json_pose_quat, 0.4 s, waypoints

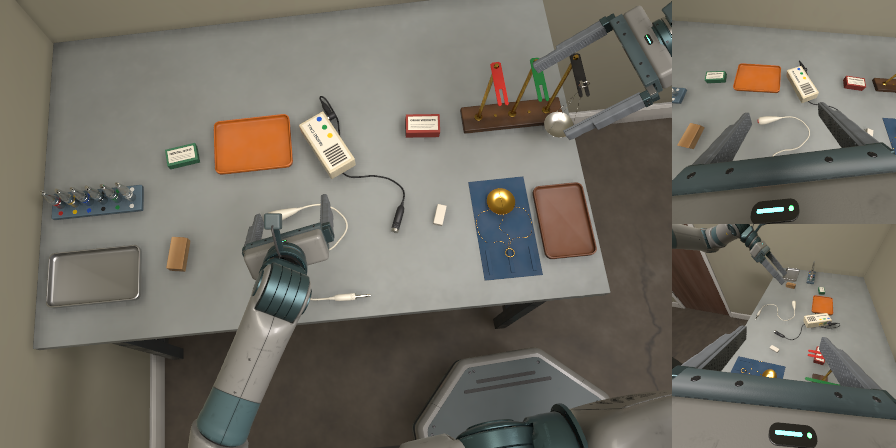R 612 0 331, -12 84 -52, 99 8 -11, 128. L 535 472 205, 71 -6 -70, 7 -99 16, 117. Camera 169 385 1227, 31 1 -95, -16 -99 -6
{"right": {"position": [0.612, 0.000, 0.331], "rotation": [0.389, -0.611, -0.622, -0.296], "gripper": 0.128}, "left": {"position": [0.535, 0.472, 0.205], "rotation": [0.058, 0.921, 0.063, 0.380], "gripper": 0.117}}

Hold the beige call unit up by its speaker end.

{"right": {"position": [0.611, 0.000, 0.331], "rotation": [0.390, -0.611, -0.622, -0.297]}, "left": {"position": [0.580, 0.440, 0.175], "rotation": [0.032, 0.925, 0.098, 0.365], "gripper": 0.114}}
